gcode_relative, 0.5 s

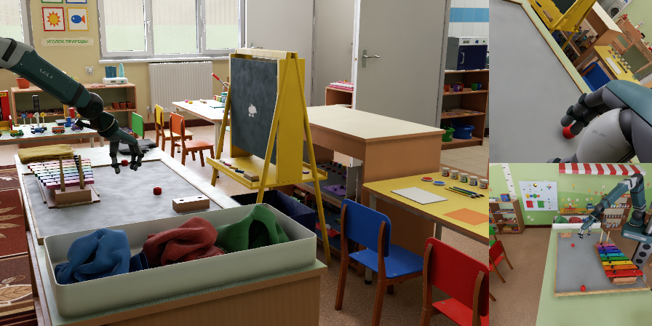R 367 537 109, 0 1 -100, 50 87 1, 42, tips 15 19 124, 24 75 125, 6 76 125. Base. Camera 1122 -930 534, -24 94 -25, 97 25 0

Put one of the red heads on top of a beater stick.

G91 G1 X66.2 Y46.5 Z-35.2 A-0.6 B0.3 C-2.7 S33.7
M100 (thumb) -0.2 3.5 -0.5
M100 (index) 0.0 -0.5 -0.5
M100 (middle) 0.0 -1.3 -0.4
